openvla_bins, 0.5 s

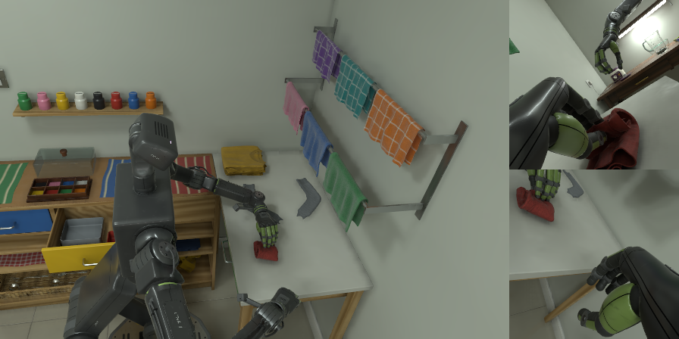R 88 465 1255, 4 64 76, 52 -67 53, 34, tips 15 22 124, 22 71 125, 4 71 125, -13 72 122, -28 74 109. L 44 310 1543, 12 98 -15, -25 18 95, 2, tips 14 -34 125, 20 -52 126, 3 -50 127, -13 -47 122, -28 -49 110. Base. Camera 1383, 10 -79 -60

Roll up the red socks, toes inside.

128 128 128 128 128 128 91 128 128 128 128 128 128 128 128 128 128 128 128 128 128 128 127 127 130 128 128 128 0 128 128 128 128 128 128 128 128 128 128 128 128 128 128 128 128 128 128
